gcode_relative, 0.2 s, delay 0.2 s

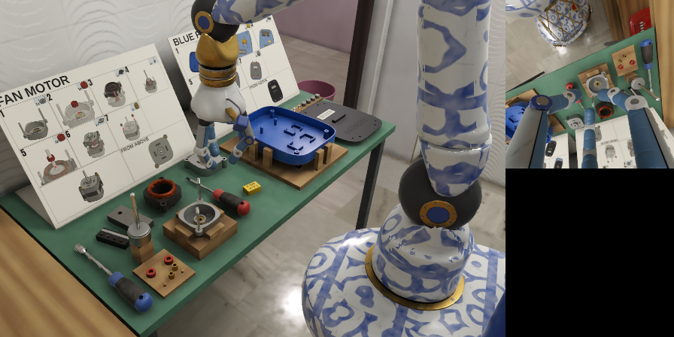R 427 4 225, 1 0 -100, 92 38 1, 29, tips 0 -22 147, 19 11 147, -19 11 147. Base. Camera 81 585 682, 35 -73 -58, -90 -44 1

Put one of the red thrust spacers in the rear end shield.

G91 G1 X7.5 Y9.9 Z-0.7 A0.0 B0.0 C0.0 S28.7
